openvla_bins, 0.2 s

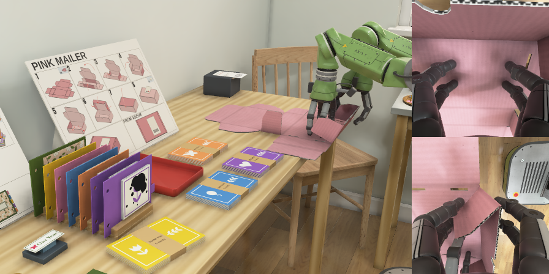R 449 -62 1576, -14 94 31, 88 27 -40, 44, tips 19 -32 147, 18 28 147, -18 28 147, -18 -52 146. L 346 -29 1514, -3 94 35, -46 30 -84, 74, tips 18 45 147, 18 -45 147, -18 -46 147, -18 46 147. Base. Camera 1278, 2 -94 -34

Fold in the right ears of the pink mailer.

126 127 129 128 128 128 47 128 133 128 128 122 128 128 123 128 128 128 128 128 128 128 128 128 128 158 128 128 128 128 127 127 128 128 128 128 128 128 128 128 128
